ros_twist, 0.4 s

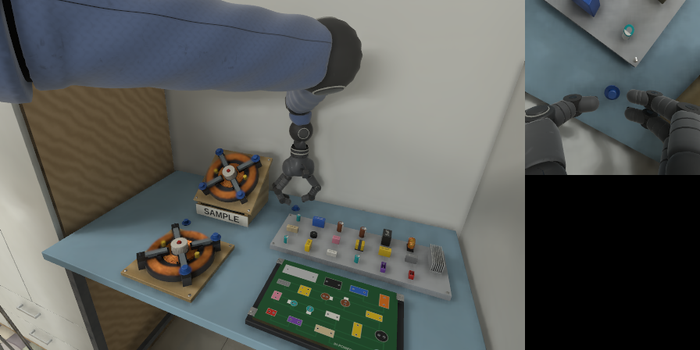R 937 -301 31, -2 0 -100, -65 76 1, 40, tips 0 -32 159, 15 30 160, -15 30 160. Base. Camera 87 -696 583, 76 48 -44, 54 -84 1

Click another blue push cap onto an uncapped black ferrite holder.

twist: {linear: {x: 0.000, y: 0.000, z: -0.009}, angular: {x: 0.00, y: 0.00, z: 0.00}}
gripper: {position: 0.040}
thumb: {thumb_x: 0.000, thumb_y: 0.000, thumb_z: 0.000}
index: {index_x: 0.000, index_y: 0.000, index_z: 0.000}
middle: {middle_x: 0.000, middle_y: 0.000, middle_z: 0.000}
cmd_vel: {linear: {x: 0.000, y: 0.000}, angular: {z: 0.000}}
